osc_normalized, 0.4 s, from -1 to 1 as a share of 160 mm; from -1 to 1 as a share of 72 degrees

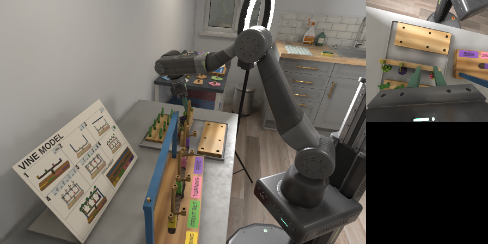R 339 -474 181, -28 20 -94, 33 94 10, 32. Base. Camera 742 434 692, -34 -79 -51, -93 37 4

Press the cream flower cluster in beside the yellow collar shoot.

[-0.051, -0.136, -0.276, -0.038, 0.058, -0.172, 0.42, 0.000, 0.000, 0.000]
